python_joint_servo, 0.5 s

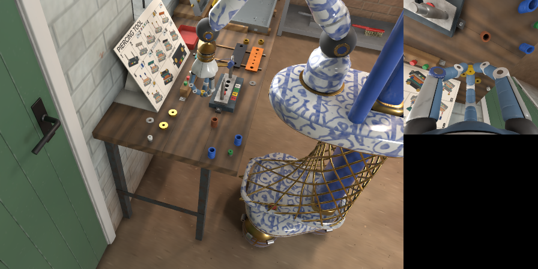R joints -16 32 2 114 -1 34 -68, 461 131 902, 1 1 -100, 6 100 1, 12, tips 0 -15 146, 12 7 146, -13 7 146. Torso joints 572. Base. Camera 230 1047 1745, 16 -64 -75, -96 -29 5
arm.servo_j([-0.281, 0.550, 0.034, 1.993, -0.015, 0.589, -1.186])
arm.gripper.move(0.012)
arm.move_thumb(0.000, -0.015, 0.146)
arm.move_index(0.012, 0.007, 0.146)
arm.move_middle(-0.013, 0.007, 0.146)
torso.move(0.572)
base.move(0.000, 0.000, 0.000)

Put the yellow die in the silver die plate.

arm.servo_j([-0.057, 0.345, 0.010, 2.188, -0.006, 0.606, -1.381])
arm.gripper.move(0.000)
arm.move_thumb(0.000, -0.006, 0.141)
arm.move_index(-0.001, -0.001, 0.139)
arm.move_middle(0.000, 0.001, 0.139)
